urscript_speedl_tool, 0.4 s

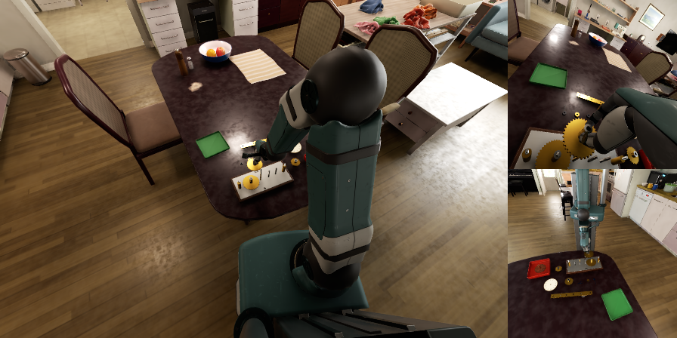R 7 681 483, -23 97 -5, 2 5 100, 3, tips 15 33 124, 17 57 126, 7 45 62. Base. Camera 863, 0 84 54, 100 0 0

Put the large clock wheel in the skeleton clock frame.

speedl(in_tool([-0.059, -0.014, -0.002, -0.17, -0.02, 0.00]), a=5)
rq_move(255)
set_thumb([0.000, 0.000, 0.000])
set_index([0.000, 0.000, 0.000])
set_middle([0.000, 0.000, 0.000])
set_base([0.000, 0.000, 0.000])
